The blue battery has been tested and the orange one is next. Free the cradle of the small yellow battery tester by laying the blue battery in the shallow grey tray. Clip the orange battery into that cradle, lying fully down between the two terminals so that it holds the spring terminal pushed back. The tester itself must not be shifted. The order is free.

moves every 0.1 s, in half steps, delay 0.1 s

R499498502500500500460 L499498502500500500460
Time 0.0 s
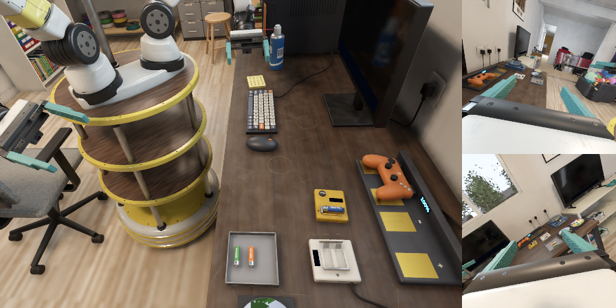C543 R410585358594513468466531412110e348495412 L506596461500513401400499499110e489501534

R509502502499500502460 L502502497500500500460
R523508503499498504460 L508508486503498500460
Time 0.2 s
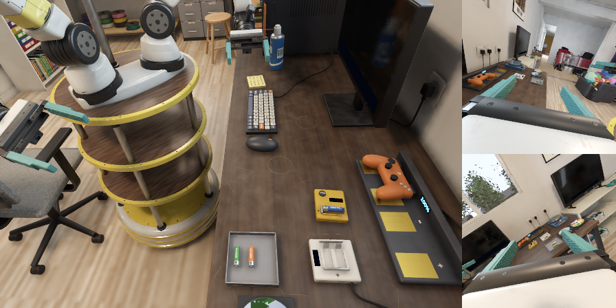C543 R411586358594513468465531411110e348495412 L506596461500513401400499499110e489501534

R546518502498496506500 L517516471507496500500
R569528502498496509460 L527522455509494502460
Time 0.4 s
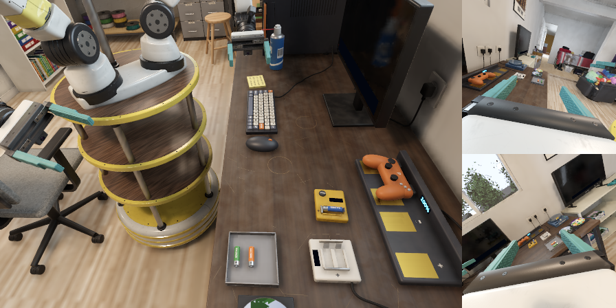C543 R416588358594515469466530411082e350495411 L508598458502515401400499498085e490501532

R588536504499494512463 L534528445510494503460
R595538504497494513500 L536532442513492503460
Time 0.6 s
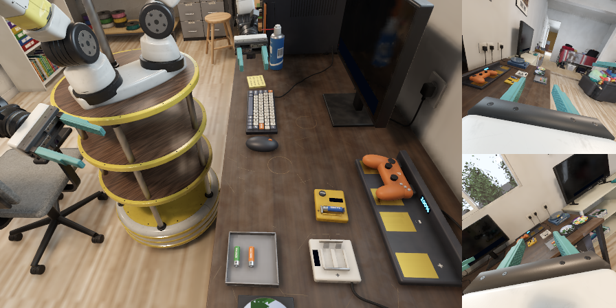C543 R425592358594519471467528410058e354496408 L512601451504519402400498496046e492503529

R595538504495494514500 L536532442513492503460
R595536504495494514500 L538530441513492503474
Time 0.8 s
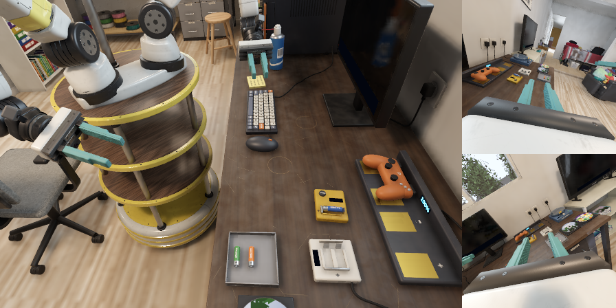C543 R436596358594523473468525409045e359498405 L516605445506524403400497493005e494504525

R595538504497494513500 L538530441513492503500
R595536504497494513500 L538530441513490500500
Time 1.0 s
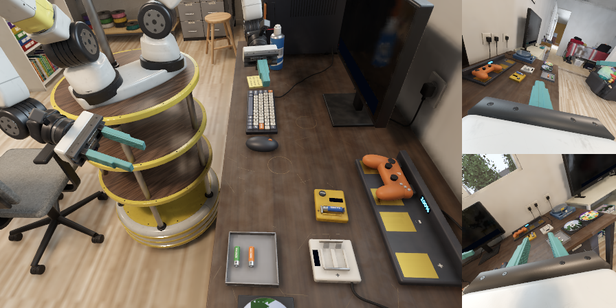C543 R444599358593526475469522408045e361499403 L520607439508528404400497491000e495504523

R595536504496494515500 L535532441513492500500
R595538504496494515500 L536532442513492503500
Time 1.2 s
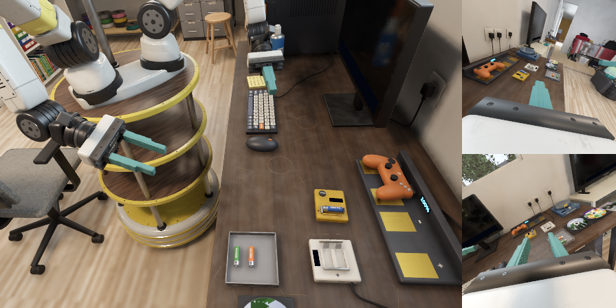C543 R458605359592532477470519406045e370502399 L525612431511533406401497487000e497506516

R593538503497496513500 L538530443513492503500
R593536503497496513500 L538530441512492501500
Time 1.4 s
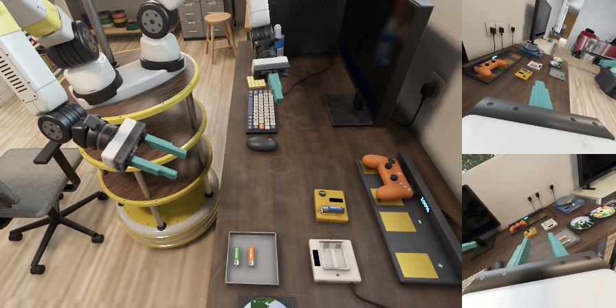C543 R468609359591537479471517406045e377505397 L529616424513538408401497484000e499508512

R595536504497494513500 L536530439512492501500
R595538504496494515500 L536530442513492503500
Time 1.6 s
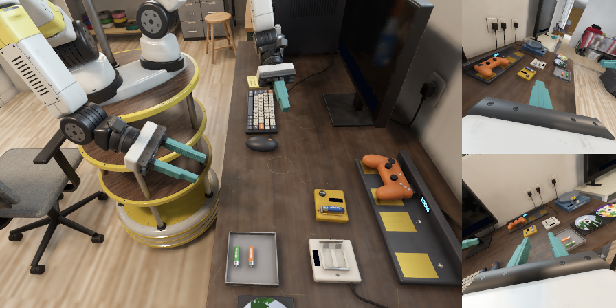C543 R476612359590540480472515405045e380506396 L532618419515541410402497482000e500509509

R593538503495494514500 L536530442514492501500
R593536503496494512500 L536530442514490501500
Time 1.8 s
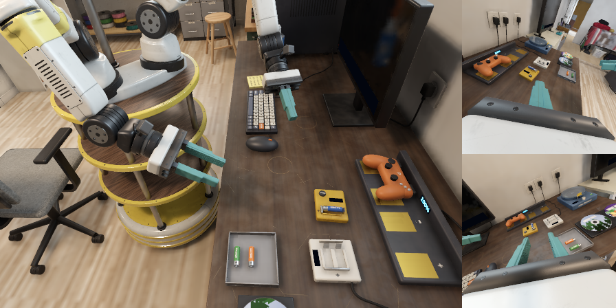C543 R487617359588544482474512404045e388509395 L537622413517545413402497479000e501511504

R593536503497494513500 L536530442513490503500
R593536503496496515500 L536530442512492501500
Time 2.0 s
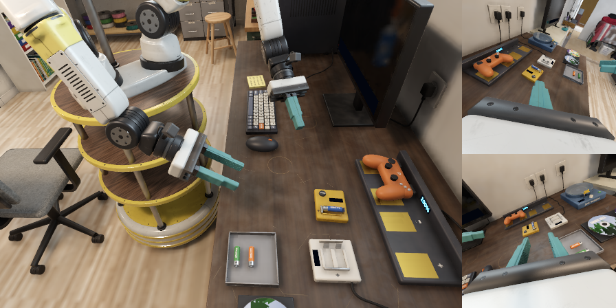C543 R498621359586548484476510403045e395513394 L541625406519550416403497476000e502513499

R593536503495496514500 L536530442512492501500
R593536503496494512500 L536530442513492503500
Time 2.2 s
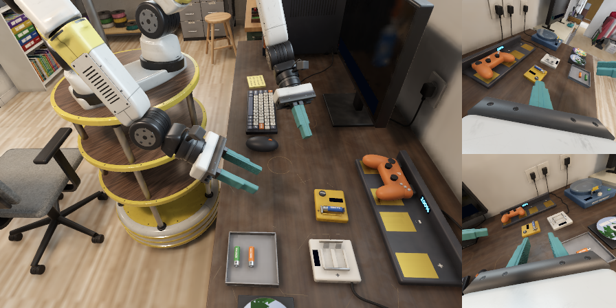C543 R511626360583554485478506403045e407519394 L546630398522555419404497472000e503518491

R593536500497494513500 L536530442513492503500e511538456
R593538500497494513500 L536530442513492500500e513544457
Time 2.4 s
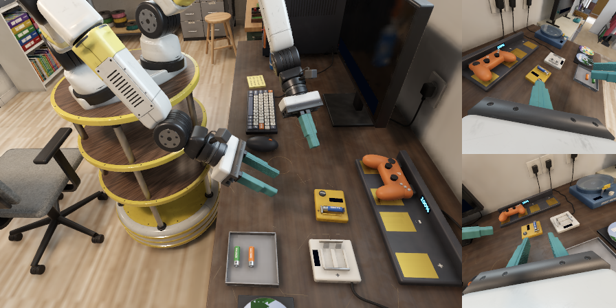C543 R519630360581557486480505402045e410522394 L549633393523558422405498470000e504520489

R592536505496494512500 L534528443512492501500e511546456
R588536504496494512500 L534526445512492501500e512548458
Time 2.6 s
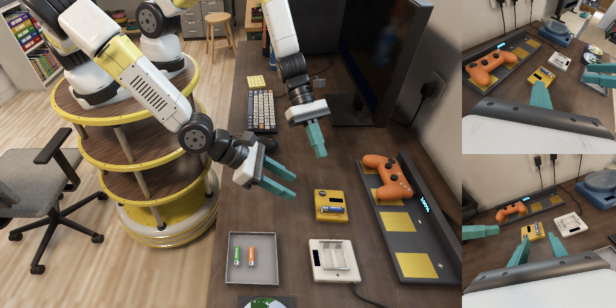C543 R532635360578561488483503402045e418533391 L555637385525563426406498467000e506526482

R570526501497496510500e500610450 L527522455510494500500
R543514493498500506500e498588463 L517514471507496500500
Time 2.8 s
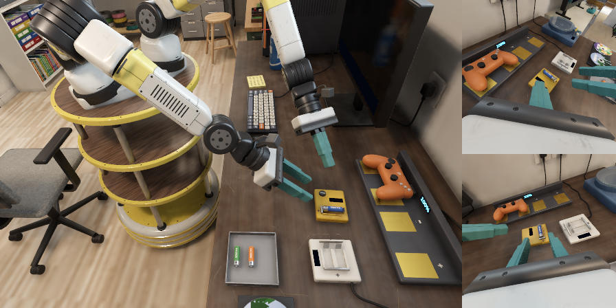C543 R541639360575565488484501401045e419544386 L558640379526566430406499465000e507531479

R523506503499498502500 L509504484
hold
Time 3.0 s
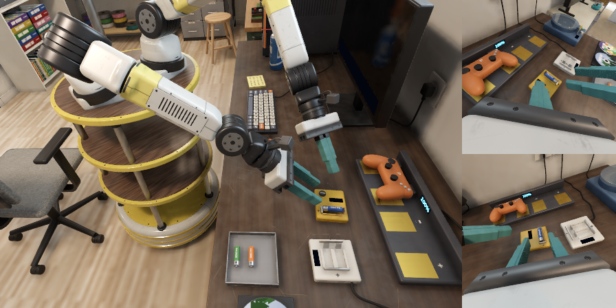C543 R544640360574566489485500401045e419548385 L559641377527567431407500464000e508532479

hold
hold
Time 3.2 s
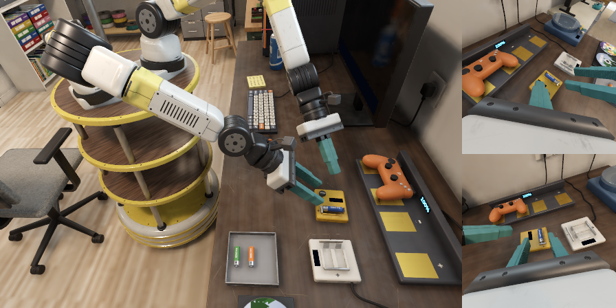C543 R544640360575566489485500401045e419550384 L559641377527567431407500464000e508533479

hold
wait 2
R495498504 L496498502
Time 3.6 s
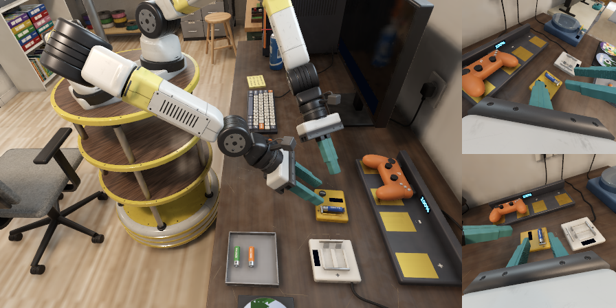C543 R544640360575565489485500401045e419550384 L559641377527567431407500464000e508533479

hold
R496498505
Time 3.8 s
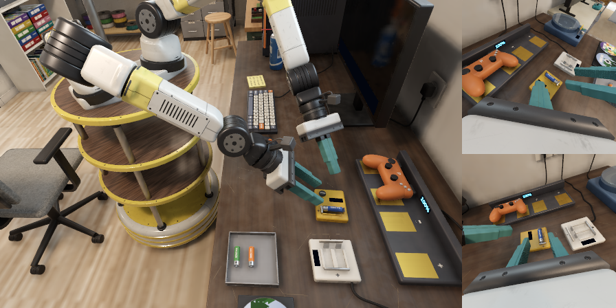C543 R544640360575565489485500401045e419550384 L559641377527567431407500464000e508533478

L496498502
hold
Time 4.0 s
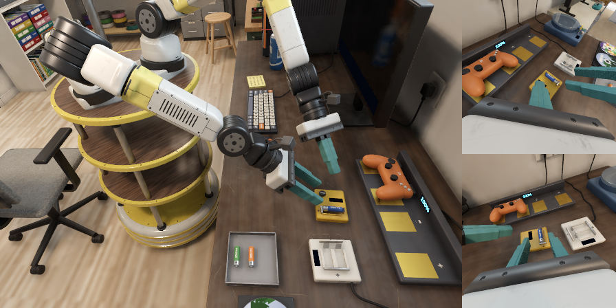C543 R544640360575565489485500401045e419550384 L559641377527567431407500464000e508533478

R498498503500500500477 L497498500
R503502502 L498504496
R510510500 L500512490
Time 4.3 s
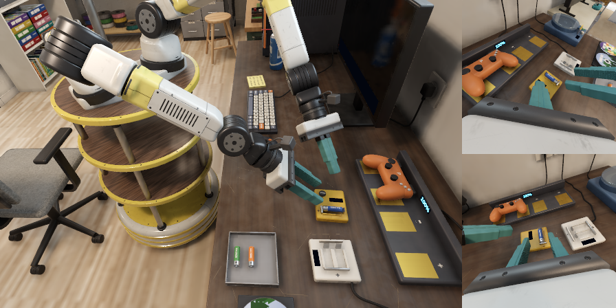C543 R544640360575566489485500401045e419550384 L559641377527567431407500464000e508534478

R520520497 L503524482
R529526495 L504534475
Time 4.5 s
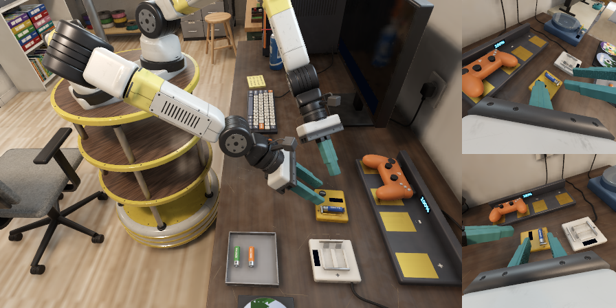C543 R546641360575566489485500401023e420555384 L560643376527567431407500464000e509537477

R532532494 L506536472
R531530496 L506536472501498498500
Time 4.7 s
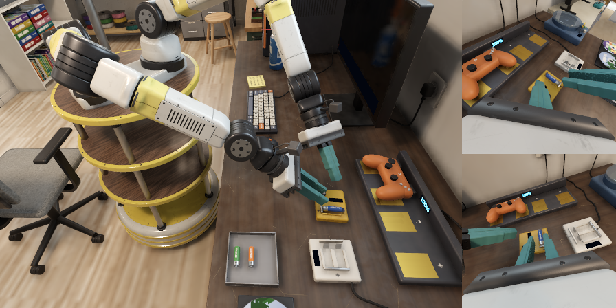C543 R550645359574566489485500401022e422562384 L561647372526567431407499464000e510542474

R524526498500502500500 L505532481
R516522499 L500526487
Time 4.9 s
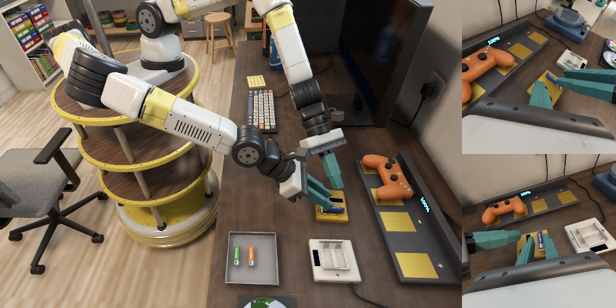C543 R553649359574566489485500401022e425567384 L561651369527567431407500463000e509545471

R512516501 L500520497
R507514500 L497516500
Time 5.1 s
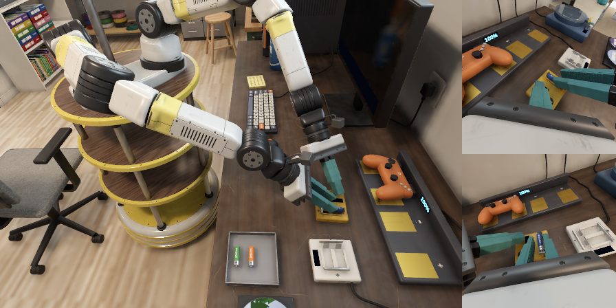C543 R555651358574566489485500401022e426570385 L562654368527567431407500463000e509547470

R503510502 L498512503
R502504501 L495514504
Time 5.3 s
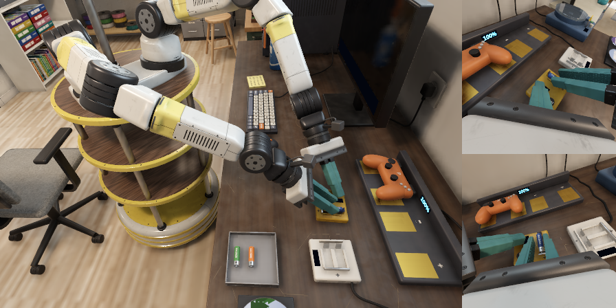C543 R556653358574566489485500401022e427572386 L562655368528567431407500463000e509548469

hold
hold
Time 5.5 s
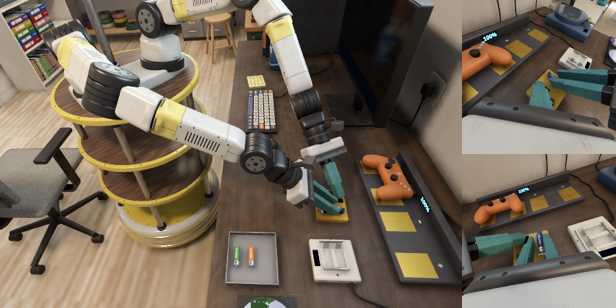C543 R556653358574566489485500401022e427573386 L562655368528566430407500463000e509548469

L495514506
R498498503498500499477
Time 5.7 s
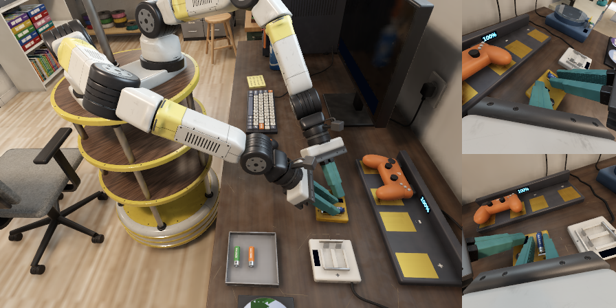C543 R556653358574566489484500401022e427573386 L562655368528566430407500463000e509548469

hold
R499498502500500500500
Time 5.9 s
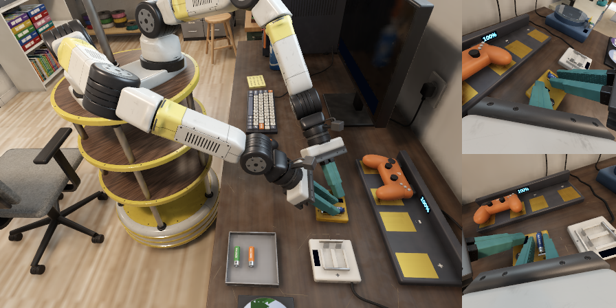C543 R556653358575566488485500401022e427572386 L562655368528566430407500463000e509548469

hold
hold
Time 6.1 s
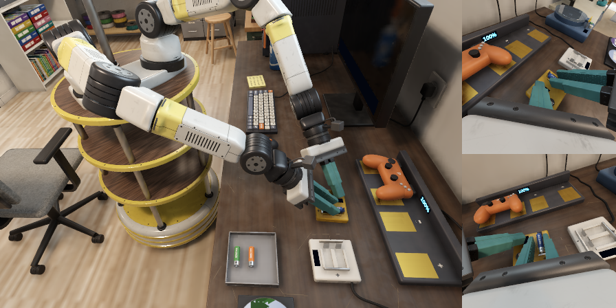C543 R556653358574566488484500401021e427573386 L562655368528566430407500463000e509548469

hold
hold
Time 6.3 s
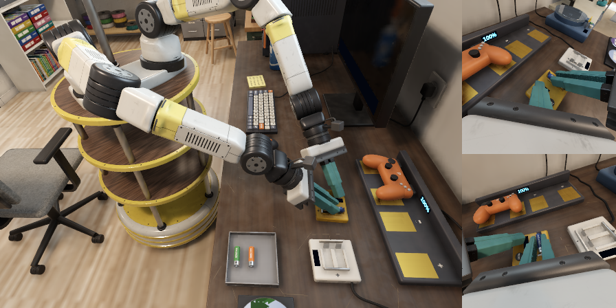C543 R556653358574566488484500401012e427573386 L562655368528566430407500463000e509548469

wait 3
R498494503
R498490503
R498480503
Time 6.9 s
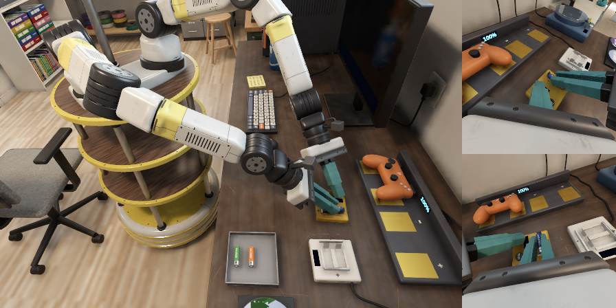C543 R556653358574566488484500401012e427572386 L562655368528566430407500463000e509548469

R496470502
R492460501
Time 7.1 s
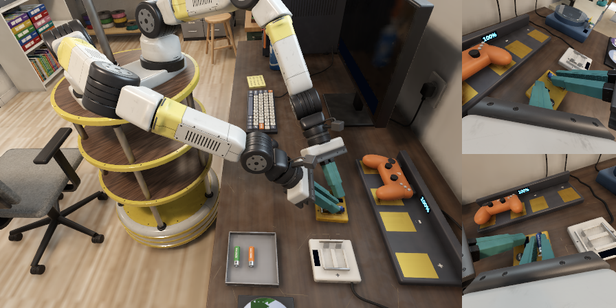C543 R556652358574566488484500401012e427572386 L562655368528566430407500463000e509548469

R486456499500502500500 L495512506
R478460489500508500500 L495500506
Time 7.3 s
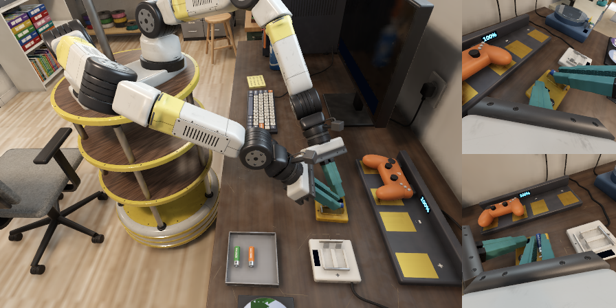C543 R556647358574566488484500401012e425566385 L562655368528566430407500463000e509548469

R473470477500514500500 L495488506
R468484463499520502500 L497478500
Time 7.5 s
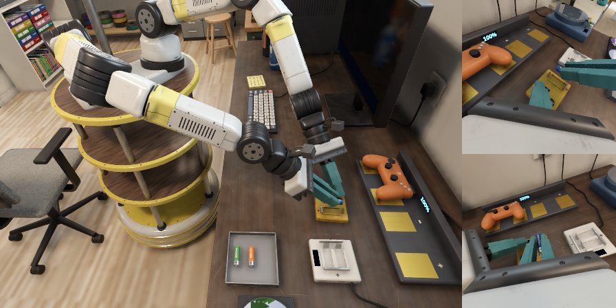C543 R553643356574566485480500402012e425559386 L562655368528567431407500463000e509547470

R462494451499524502500 L501476496
R460498447500526500500 L516478482500502500500
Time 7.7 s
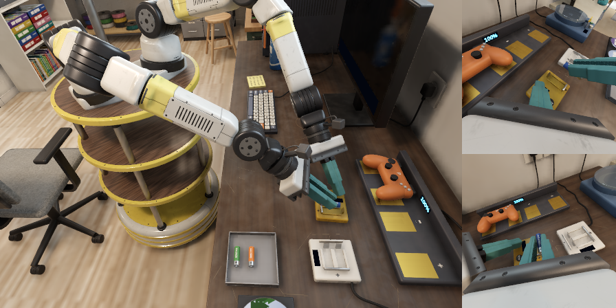C543 R550642351572566479473500404012e427552389 L563652368528567431407500463000e510547472

R460500447500528500500 L531480473500504500526e555594567
R462498448499530502500 L536480495498508499500e553604576
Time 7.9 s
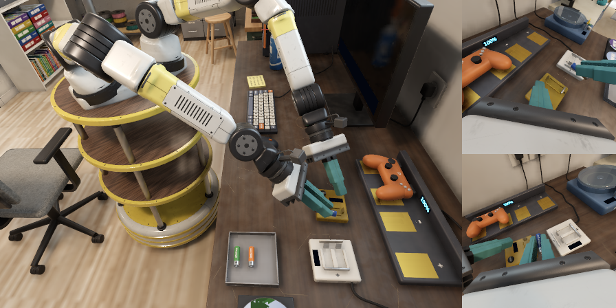C543 R546642345570566472463500407012e432546395 L565650365527567431407500464000e516556479

R460494444499530502500 L515484519497518500500
R455496443500530500500 L498482556496528499500
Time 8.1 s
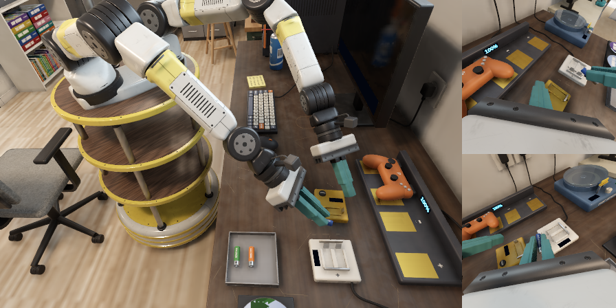C543 R542641339566566465454500411012e438543403 L568649365524567430405500468001e521565488

R455500443498528499500 L475478579496534499500
R458500446497528500500 L469474587496536499500
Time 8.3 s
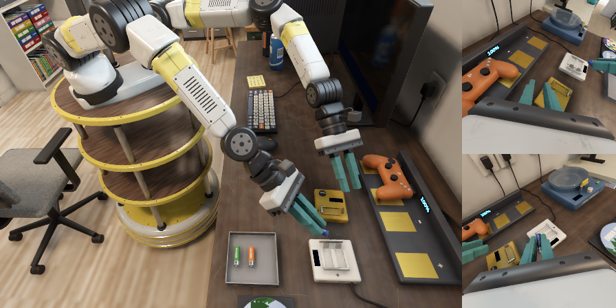C543 R537641332563566458444500417012e441542407 L568647372516567427402500479026e524571502

R458500446499528502500 L467476583496536499500
R457502447500528500500 L474482563497530500500
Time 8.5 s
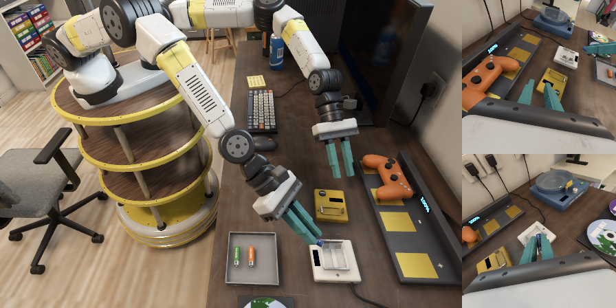C543 R534641328559566453438500422012e443543409 L565645380509566425401500489026e525574508

R458502453500528500500 L480488540497520500500
R462502471500528500500 L487494518
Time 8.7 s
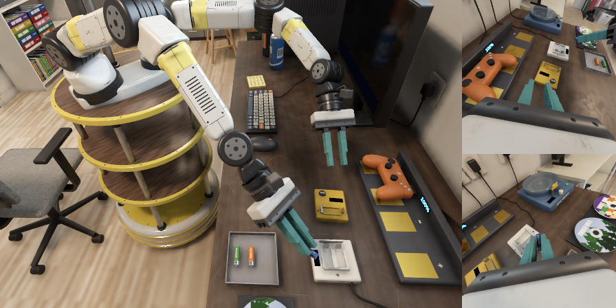C543 R529642321552566446428500430012e445545410 L563643388499565424400501502026e525580519

R466502492499528502500
R472504511499528502500
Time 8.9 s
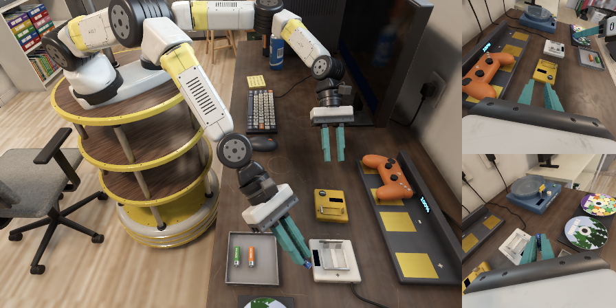C543 R525642318546566441421500438012e448545415 L562642390498564423400501504026e525581520

R473504525499528502500
R474504531498528499500 L497498500
